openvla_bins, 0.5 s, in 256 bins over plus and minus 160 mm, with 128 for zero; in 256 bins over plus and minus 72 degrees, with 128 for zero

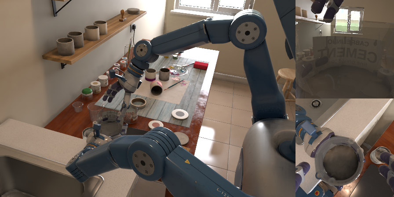R -125 32 904, -52 81 27, -42 -52 75, 112, tips 0 -66 146, 12 64 147, -12 64 147. L -133 97 962, 32 -50 81, 95 21 -24, 66, tips 0 49 144, 12 -33 146, -12 -34 146. Camera 832, 5 -84 -53

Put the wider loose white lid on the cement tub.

152 101 180 140 107 109 226 128 128 128 128 128 128 128 128 128 128 128 128 128 128 128 102 128 128 128 128 128 128 128 128 128
